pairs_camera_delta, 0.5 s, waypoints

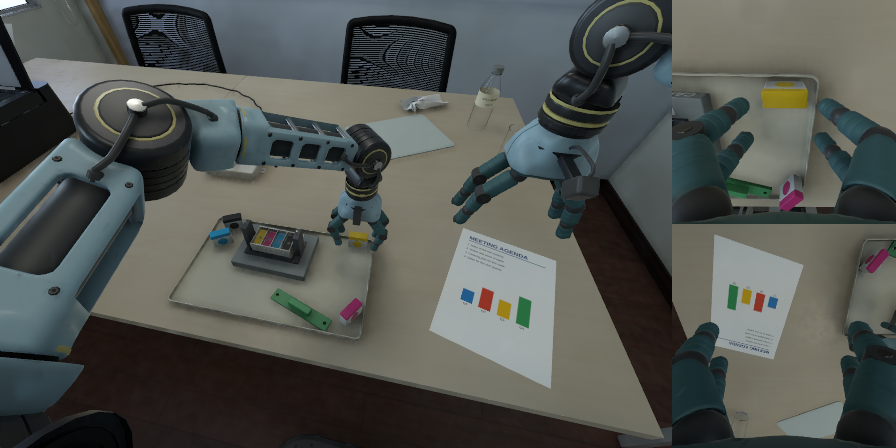R 241 -15 400, 0 67 75, -98 -15 13, 112, tips 19 -66 131, 19 66 131, -19 66 131, -19 -66 131. L 47 28 634, 0 67 75, 98 14 -13, 60, tips 19 38 131, 19 -39 131, -19 -38 131, -19 39 131. Base. Camera 551, 0 -67 -75

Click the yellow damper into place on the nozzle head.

R: position x=+0 y=+0 z=+0 rotation rx=-0.1 ry=+0.0 rz=+0.0 | L: position x=+1 y=+14 z=+17 rotation rx=+0.0 ry=-0.3 rz=-0.3 grip=+1 thumb thumb_x=+0 thumb_y=+0 thumb_z=+0 index index_x=+0 index_y=-1 index_z=+0 middle middle_x=+0 middle_y=-1 middle_z=+0 ring ring_x=+0 ring_y=+1 ring_z=+0 | base forward=+0 left=+0 turn_left=+0.0
